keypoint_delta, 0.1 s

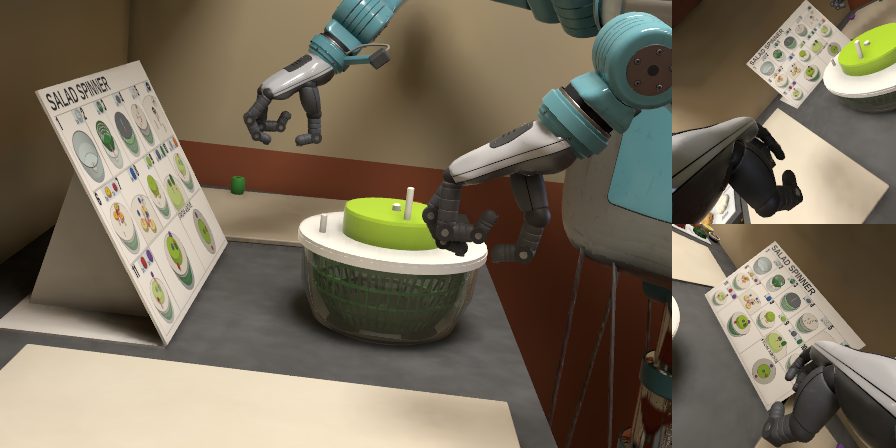R -54 234 1324, -1 100 0, -95 -1 -32, 22, tips 16 20 106, 17 71 107, 6 44 74. L 152 227 800, 0 100 0, 97 0 -23, 10, tips 18 -29 107, 18 -65 108, 7 -44 74. Base. Camera 402, 3 25 97, 99 -11 0

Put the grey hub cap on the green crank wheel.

R495508556505500500496500499t501500500i500500500m501500500 L500499500495501501504501499t500500500i500500500m500500500 B500500500
